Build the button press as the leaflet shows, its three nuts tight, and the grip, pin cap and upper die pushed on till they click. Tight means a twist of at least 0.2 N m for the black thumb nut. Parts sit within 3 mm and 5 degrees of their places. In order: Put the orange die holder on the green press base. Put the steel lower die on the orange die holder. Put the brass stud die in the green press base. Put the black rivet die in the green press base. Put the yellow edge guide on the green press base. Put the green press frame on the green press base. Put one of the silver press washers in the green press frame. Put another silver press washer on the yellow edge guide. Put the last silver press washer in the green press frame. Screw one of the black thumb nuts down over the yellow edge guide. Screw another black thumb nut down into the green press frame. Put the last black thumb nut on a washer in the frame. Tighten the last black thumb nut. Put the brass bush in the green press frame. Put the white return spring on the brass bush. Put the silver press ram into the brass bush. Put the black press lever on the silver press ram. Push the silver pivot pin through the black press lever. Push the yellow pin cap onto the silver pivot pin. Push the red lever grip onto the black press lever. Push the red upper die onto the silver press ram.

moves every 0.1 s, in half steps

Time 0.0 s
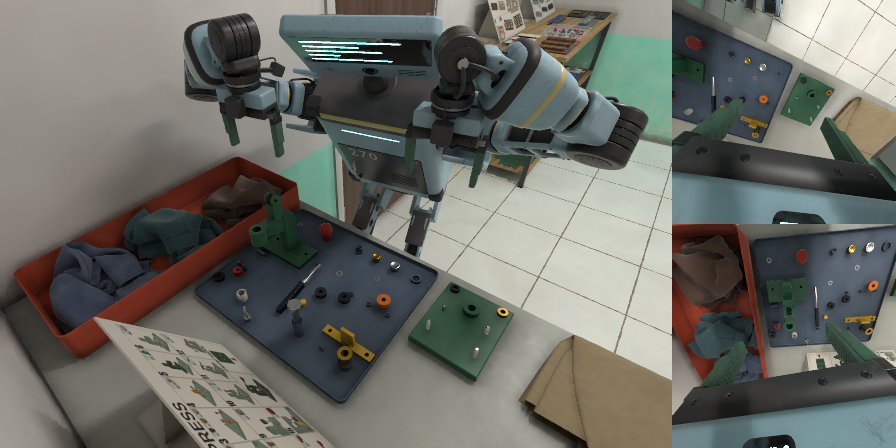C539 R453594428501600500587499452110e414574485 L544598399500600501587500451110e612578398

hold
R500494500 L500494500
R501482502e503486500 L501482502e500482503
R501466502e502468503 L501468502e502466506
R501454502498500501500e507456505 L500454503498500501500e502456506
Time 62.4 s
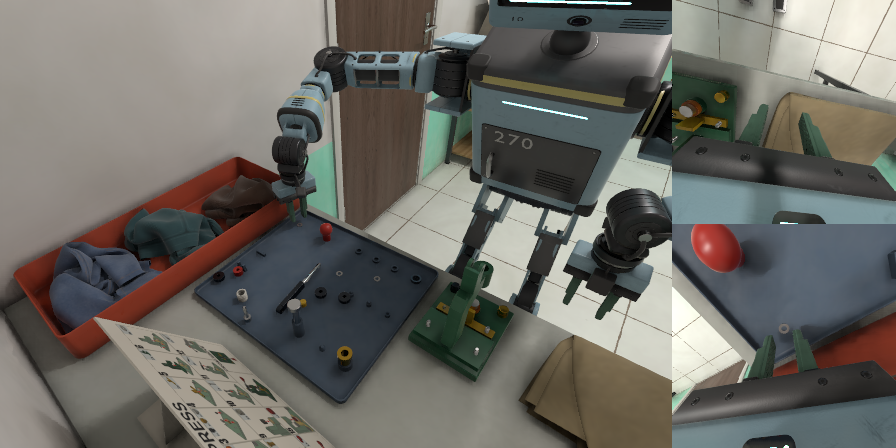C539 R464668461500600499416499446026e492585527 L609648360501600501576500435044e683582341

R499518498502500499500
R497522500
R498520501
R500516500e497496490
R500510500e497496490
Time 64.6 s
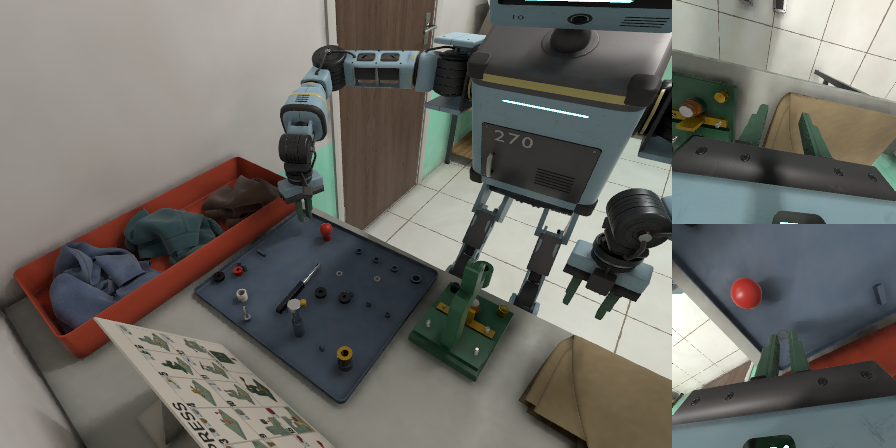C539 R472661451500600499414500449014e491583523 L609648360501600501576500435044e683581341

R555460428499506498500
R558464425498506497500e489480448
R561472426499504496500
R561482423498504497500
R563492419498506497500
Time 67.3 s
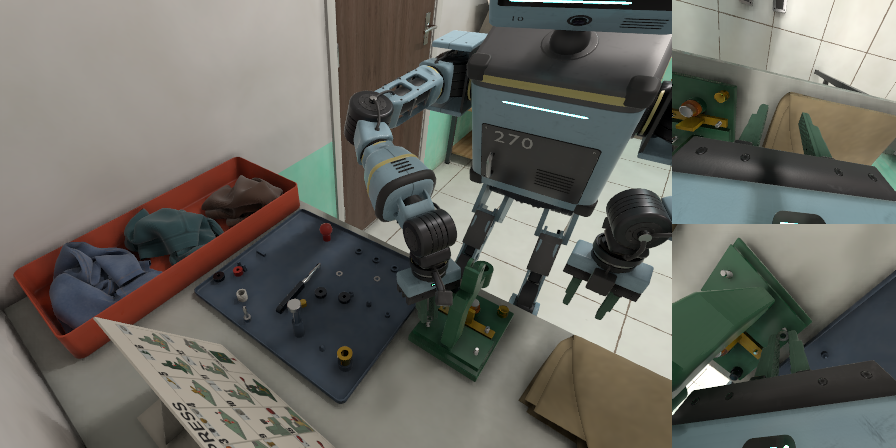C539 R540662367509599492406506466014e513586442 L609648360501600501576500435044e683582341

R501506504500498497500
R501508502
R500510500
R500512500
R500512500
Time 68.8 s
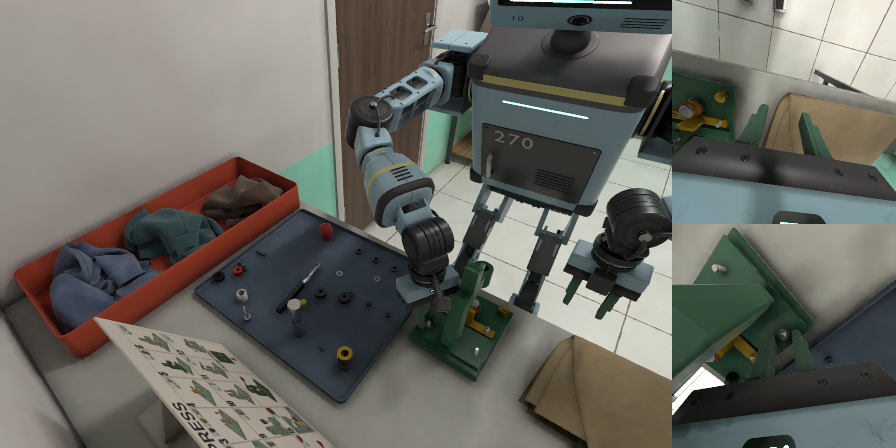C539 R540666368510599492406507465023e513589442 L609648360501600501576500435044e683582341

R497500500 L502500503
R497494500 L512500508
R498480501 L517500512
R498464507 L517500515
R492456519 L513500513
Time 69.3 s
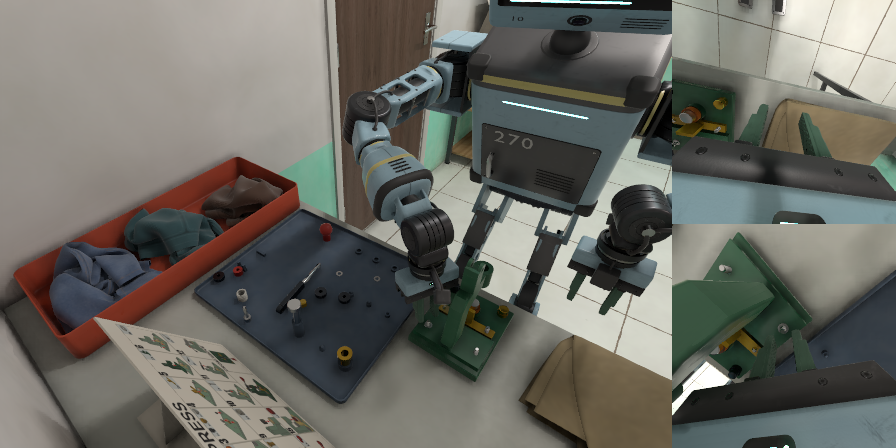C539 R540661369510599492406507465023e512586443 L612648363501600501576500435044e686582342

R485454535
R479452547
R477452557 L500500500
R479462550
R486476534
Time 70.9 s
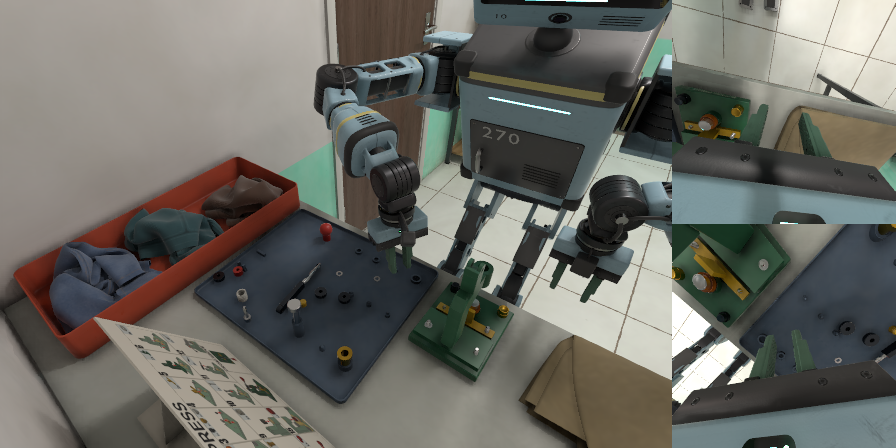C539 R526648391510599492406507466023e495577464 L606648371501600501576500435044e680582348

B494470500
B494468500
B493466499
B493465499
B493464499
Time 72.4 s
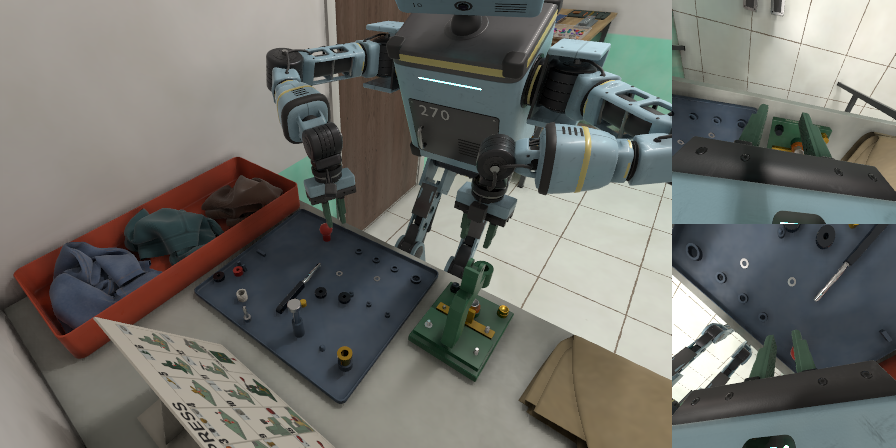C539 R493648429511599492406507466023e461577504 L572648409501600501576500435044e646582387

B499493500
hold
hold
R493494511 L489504499500508500482
R481488528 L472510497500518500500
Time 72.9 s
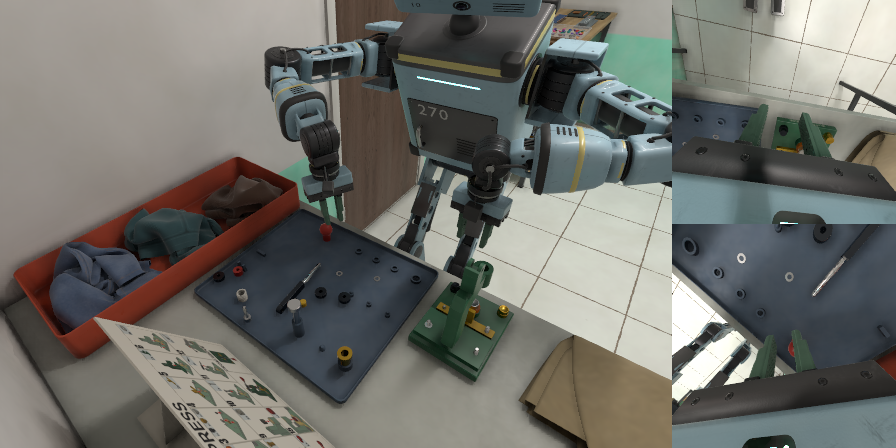C539 R491647432510599492406507466023e460577506 L570649410501600501573500431037e644582388

R466478550 L446518497500532500500
R454472567 L425526493500546500500
R447466575 L417530492500552500500
R449466574 L414530492498554501500
R464474557 L414530492498556501500e415510509
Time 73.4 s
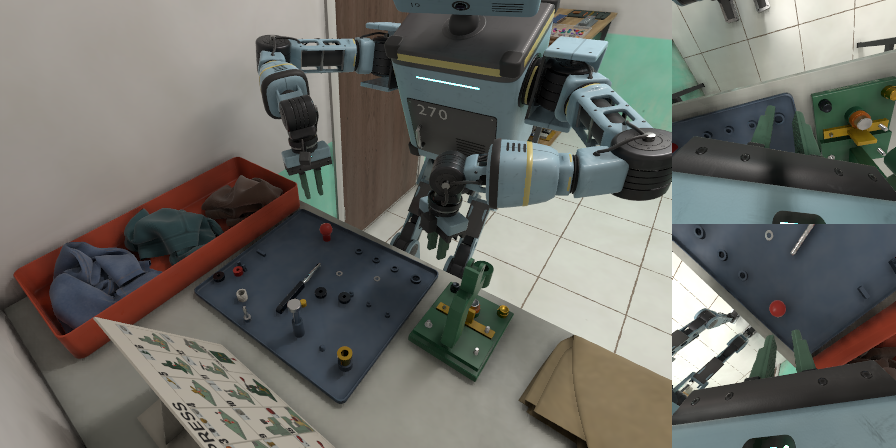C539 R478639450510599492406507466023e451574526 L549657408501600501535500406026e624586387

R477484536 L414530492498554501500e414510515
R488494517 L413530490498554501500e418514519
L414532492498554501500e419518524
L417532492498554501500
L421528491498550501500
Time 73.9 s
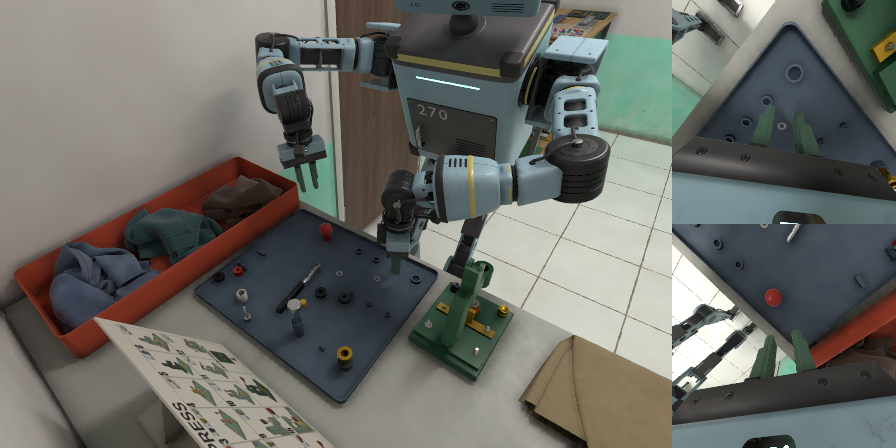C539 R476638453510599492406507466023e450573531 L525666405501600500484500401026e601590393

L441520493498536501500
L463514496500524500500
L482506497
hold
L500500500498500501500
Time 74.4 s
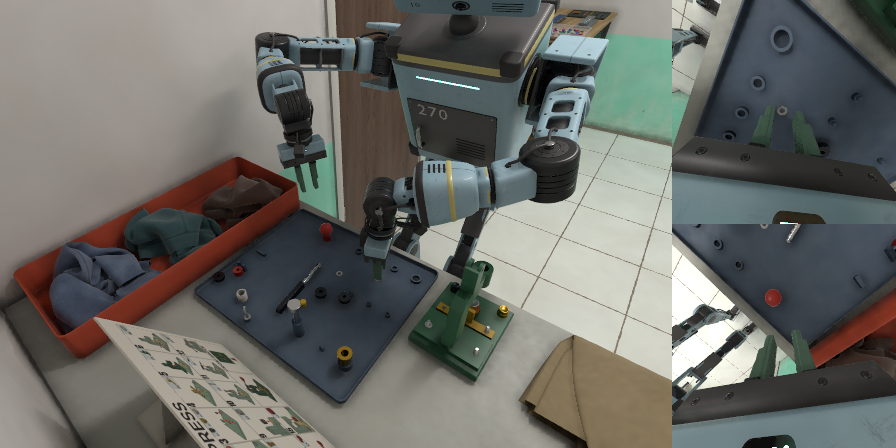C539 R476638453510599492406507466023e450573531 L518668404501600500469500405026e592593397

hold
hold
L502504499501500502500
L500510500
L501520502
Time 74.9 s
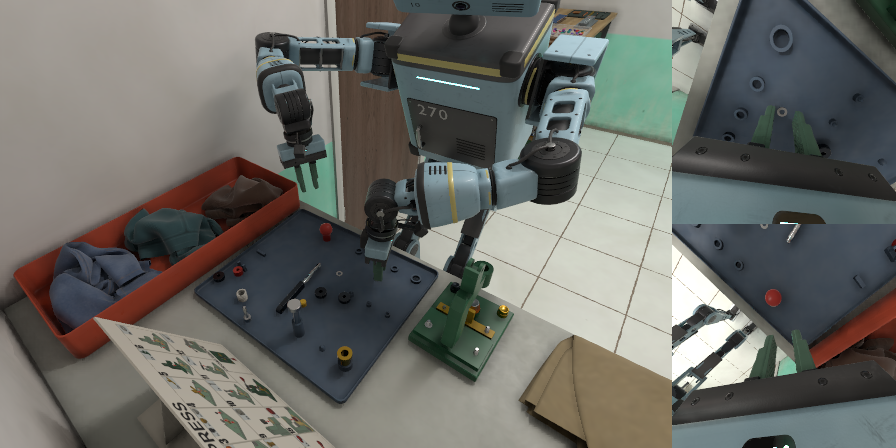C539 R476638453510599492406507466023e450573531 L518670404500600500469500405026e592594397

L500526503500500503500
L500522500
L500516500
L500512500
hold
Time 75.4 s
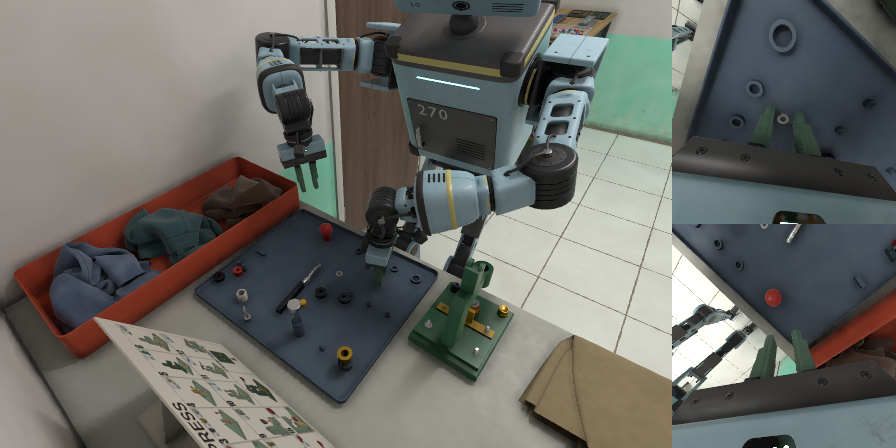C539 R476638453510599492406507466023e450573531 L518674405499600500469500405026e593597397

hold
L500502500500500500474
hold
hold
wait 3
L500494497
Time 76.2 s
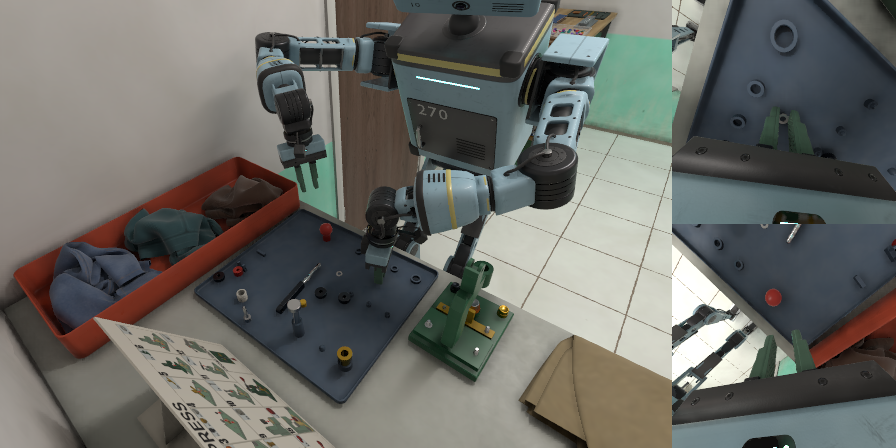C539 R476638453510599492406507466023e450573531 L518674405500600500469500405014e592597397

L500482497
L504460502e507472492
L513442507e513460487
L526426513500502500500e526454482
L537414517500504500500
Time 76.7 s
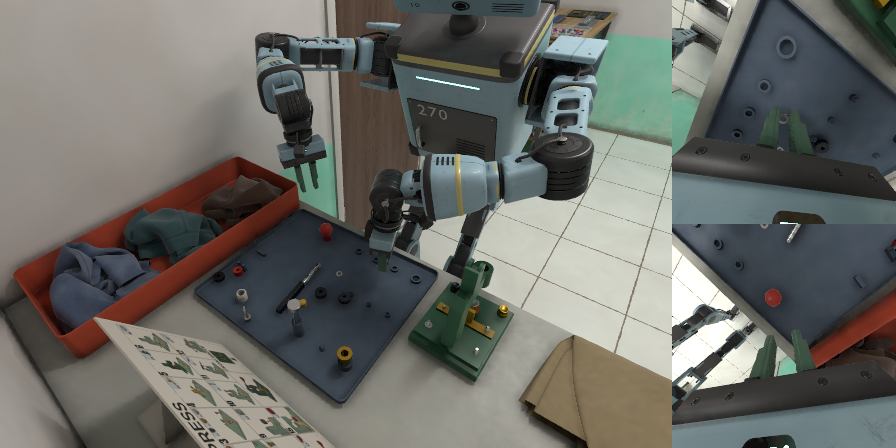C539 R476638453510599492406507466023e450573531 L521662406499600500468499405014e596589394

L543406519502504499500
L545406521503504500500
L545406521e541448488
L546404522502502499500e539444492
L546404522502504499500
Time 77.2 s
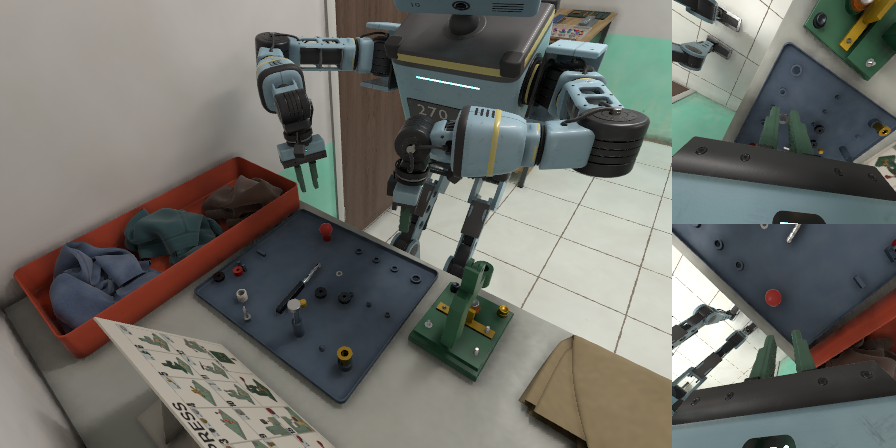C539 R476638453510599492406507466023e450573531 L533636412498600500465500406014e609575390

L546404522500504500500
L546406522501504502500
L546406519503504500500
L550414511503504500500e541458503
L553428499501506502500e552464502
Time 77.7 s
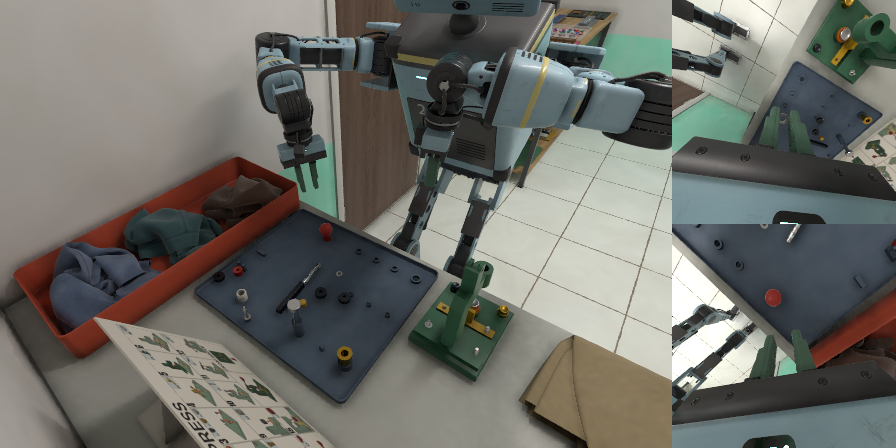C539 R476638453510599492406507466023e450573531 L546610417497600501462500408014e620563390

L564454474501508502500
L571478451502512503500
L577496436505514503500
L580498431504514505500
L580500431502516506500e594520512
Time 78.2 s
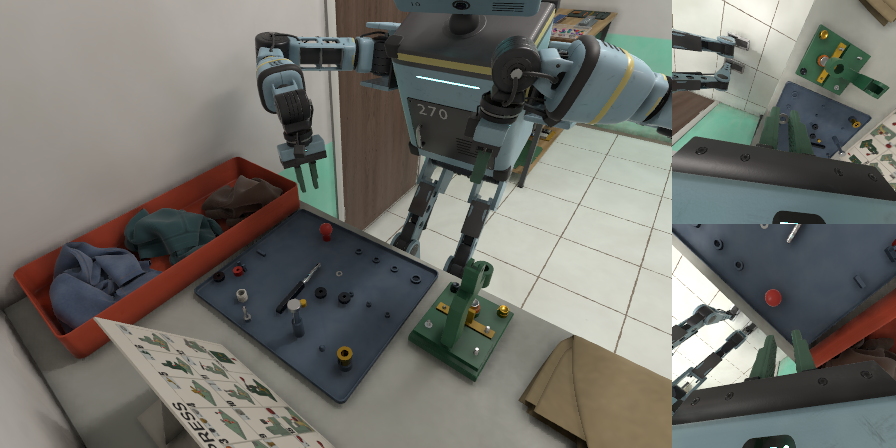C539 R476638453510599492406507466023e450573531 L566604403493600505452501412014e644567390

L578500430502518506500
L575500430502520506500
L567508434502518506500
L545530441502514503500
L519550447501510502500
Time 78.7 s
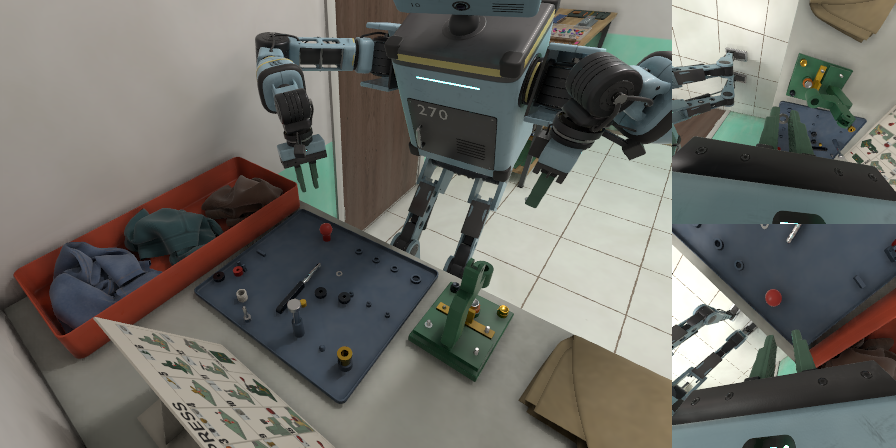C539 R476638453510599492406507466023e450573531 L585606385488599509438500422014e664573395

L491572453
L475588459500502500500e483520491
L469594461e476522489
L468592459e473526488
L468594459498500501500e467528488
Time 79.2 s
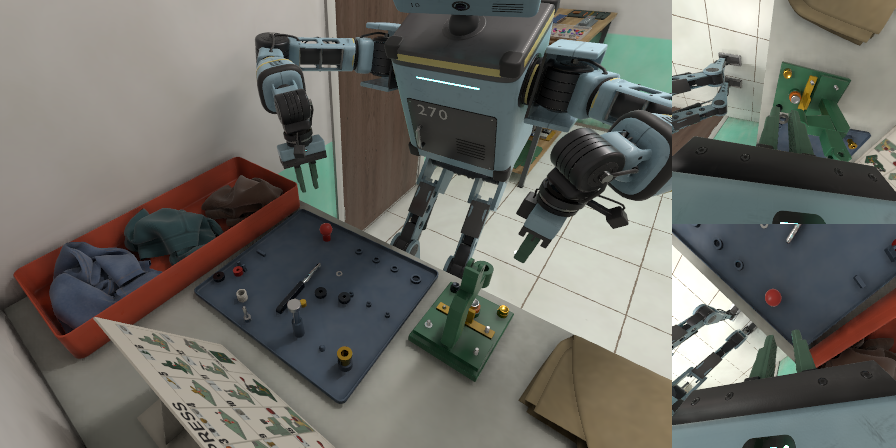C539 R476638453510599492406507466023e450573531 L580630374489599510436501424014e659580392

L468594459e466528489
L468596459
L469592461
L471586464
L475576472
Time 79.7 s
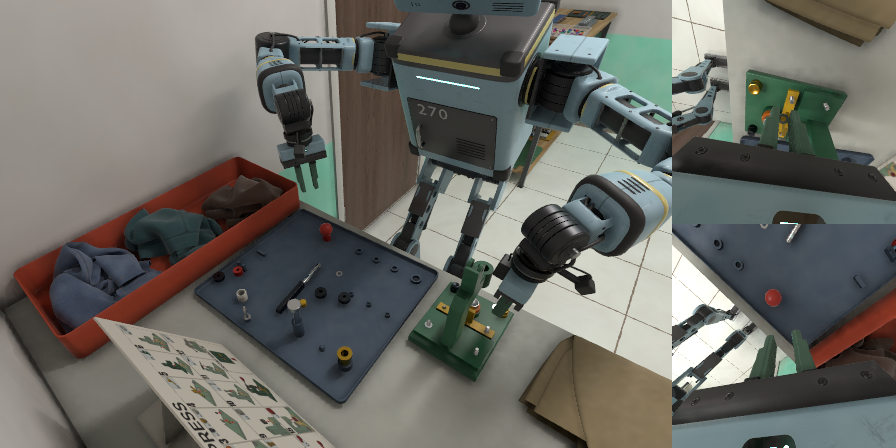C539 R476638453510599492406507466023e450573531 L572656363489599510435501424014e648590389

L485552484
L492530493500500503500
L496512498
L498504501
hold
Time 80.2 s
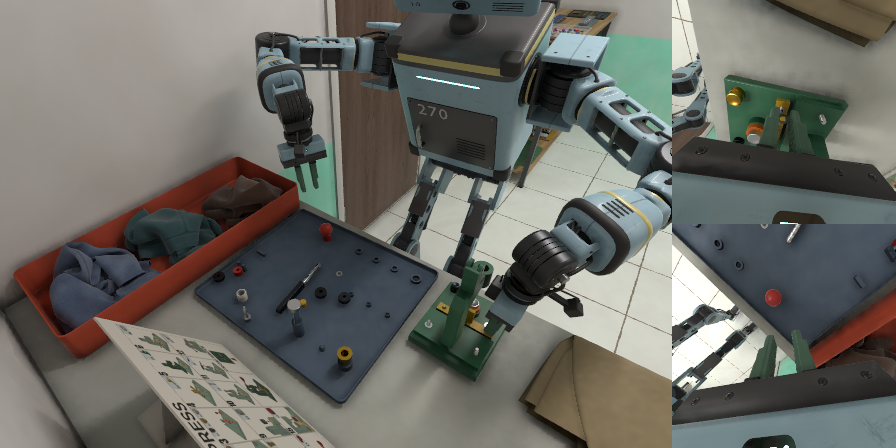C539 R476638453510599492406507466023e450573531 L570664361488599510435499424014e645593389

hold
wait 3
L503502500500500497500
hold
L503502500500500497500
L503504500
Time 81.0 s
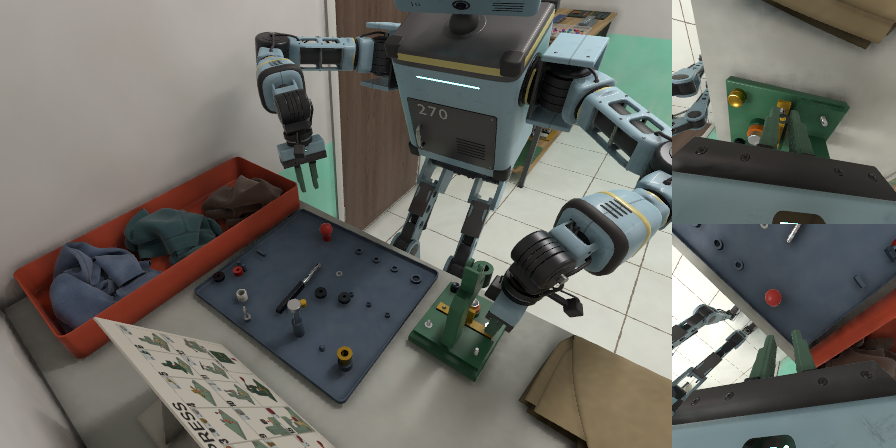C539 R476638453510599492406507466023e450573531 L571664361490599510435501424014e644593389

L501506502
L501508502
L500508500
L500508500e496498498
L500508500e499496498
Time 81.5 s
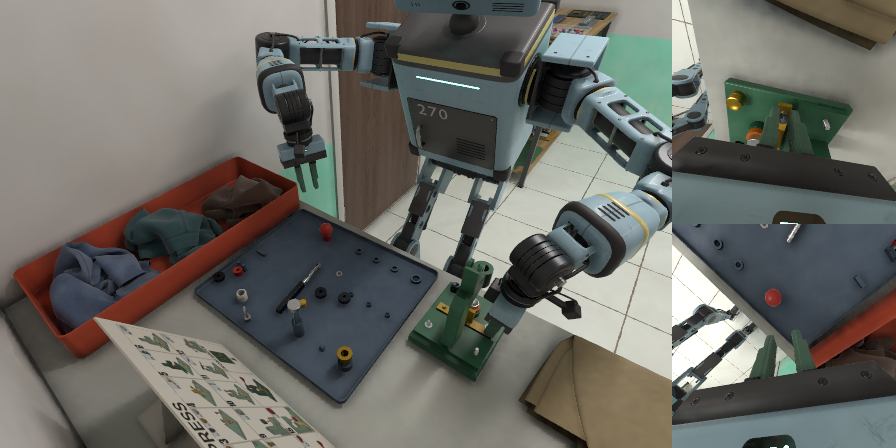C539 R476638453510599492406507466023e450573531 L571666361490599510435501424014e644594389

hold
hold
hold
hold
L502500499500500500515
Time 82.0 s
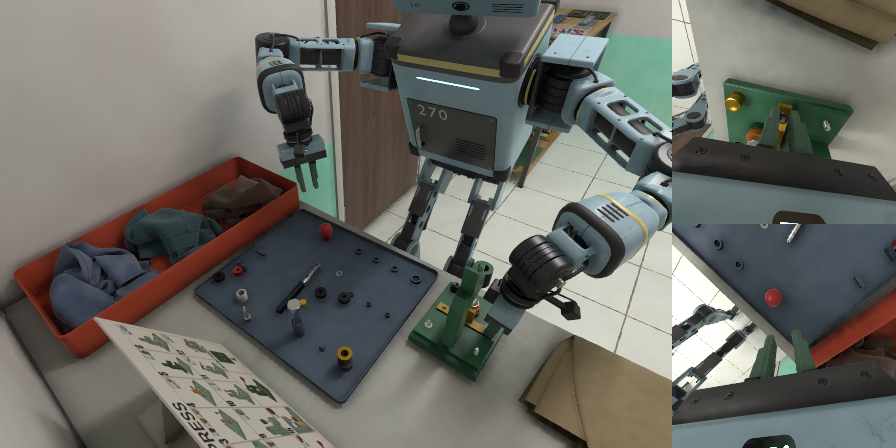C539 R476638453510599492406507466023e450573531 L571667361489599510435501424015e644594389

L502502499500500500509
hold
L498500501
L498498501
L498490501
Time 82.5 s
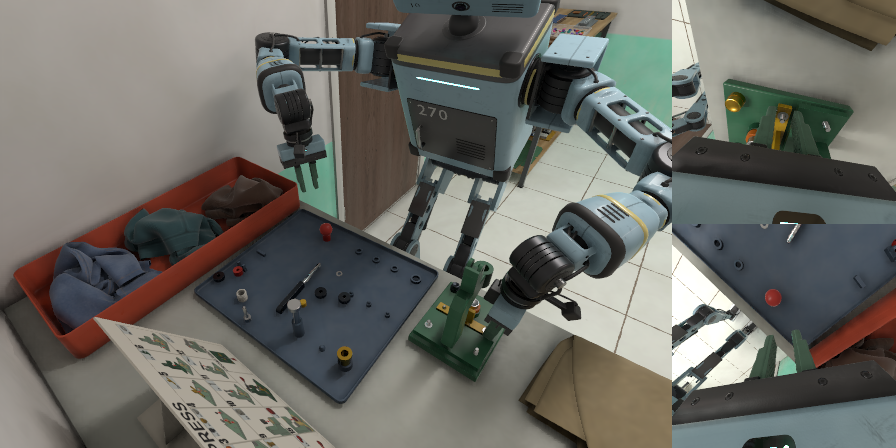C539 R476638453510599492406507466023e450573531 L571667361490599510435501424023e644594389

L501480502
L503464508
L509448518500500500503
L519434533
L526428548
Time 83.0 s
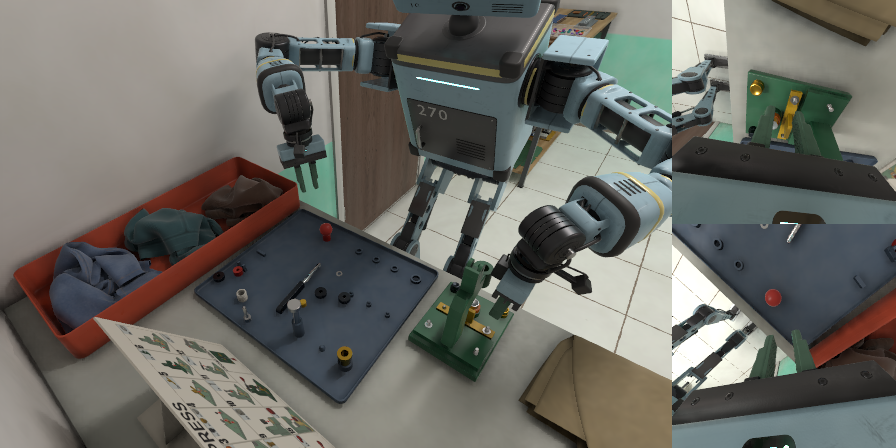C539 R476638453510599492406507466023e450573531 L574653366489599510435500424026e650589389

L531424558e547466511
L533422561
L533422563
L534422565502498499500
L533420563
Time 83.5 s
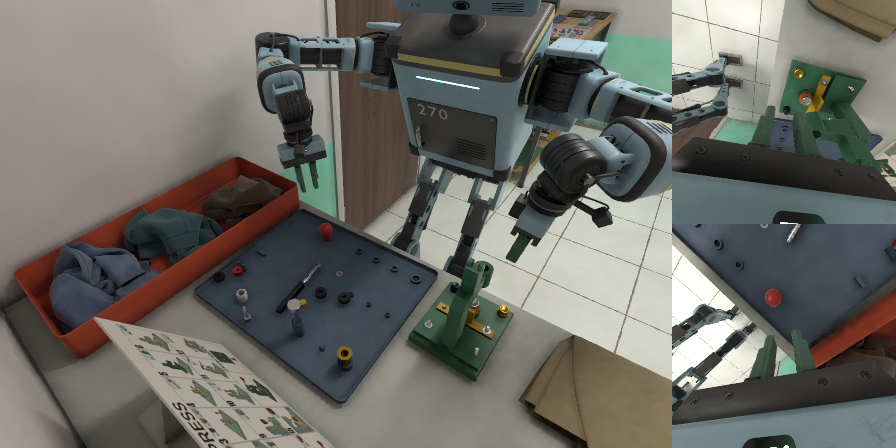C539 R476638453510599492406507466023e450573531 L582631383489599509436500423026e663582393

L533420563500500497500
L533422563
L531424562
L531426562e520472512
L524428562
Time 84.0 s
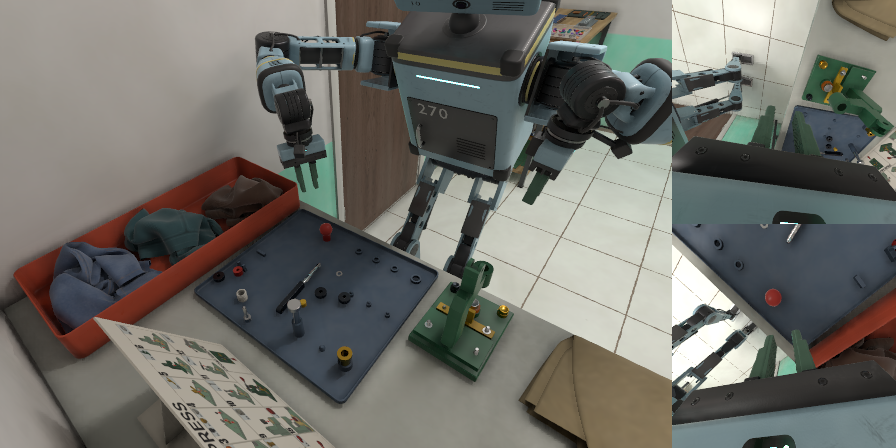C539 R476637453510599492406507466023e450573531 L591609401490599509436500423026e671575397

L497444561500496497500
L467464562499494496500
L438482560499494496500e422466473
L419496559499492496500e404462472
L412498557498492494500e388466475
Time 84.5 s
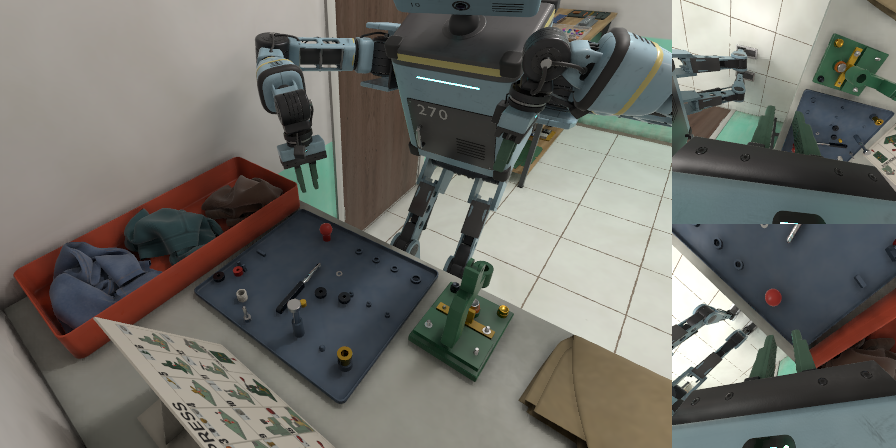C539 R476638453510599492406507466023e450573531 L576603417493600506441501419026e655567392

L412498557496492495500e382466484
L414500556498492497500e384468495
L417500556498494497500e390470503
L417502556498494497500e388474513
L414500556499494498500e391478520
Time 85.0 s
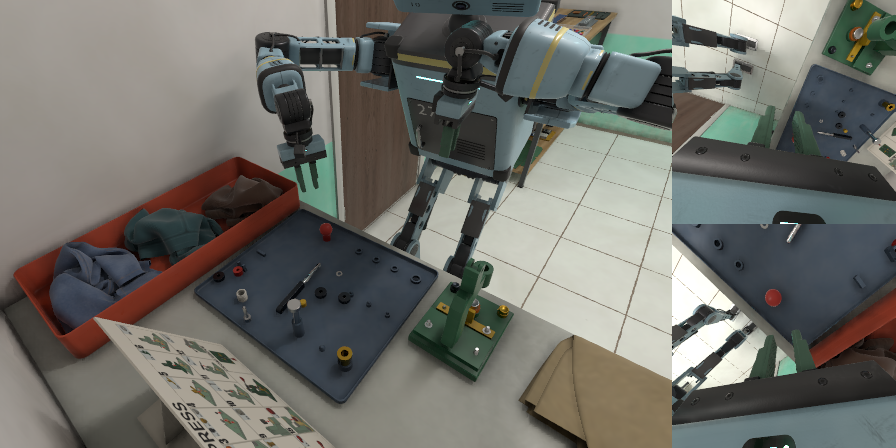C539 R476638453510599492406507466023e450573531 L552603433497600503447501415026e623558391

L415506550499494498500e399480527
L418514542499496498500
L427534517499496498500
L434556491
L441570471500498500500
